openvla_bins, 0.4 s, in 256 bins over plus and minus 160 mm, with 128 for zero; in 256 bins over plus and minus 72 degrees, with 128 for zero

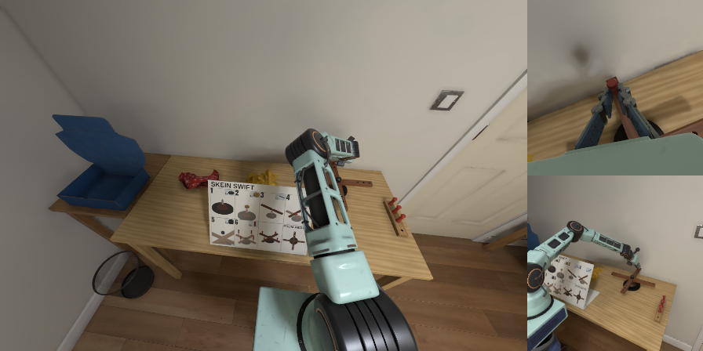R 408 -90 997, 19 4 98, 96 19 -19, 14. Base. Camera 779, 0 -69 -73

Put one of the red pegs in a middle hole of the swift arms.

128 133 134 128 128 128 0 128 128 128
